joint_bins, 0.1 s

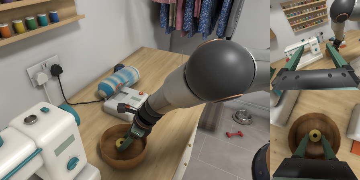R joints 112 -21 142 121 140 37 -99, 426 -387 36, 43 -25 -87, -50 -86 0, 43. L joints 37 30 -23 138 -118 56 -3, 396 -1 361, 45 -89 -7, -88 -43 -18, 80. Torso joints 328. Camera 482 57 580, -19 -80 -57, -97 25 -3

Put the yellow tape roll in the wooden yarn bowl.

126 131 130 125 132 127 123 122 128 128 128 128 128 128 128 255 129
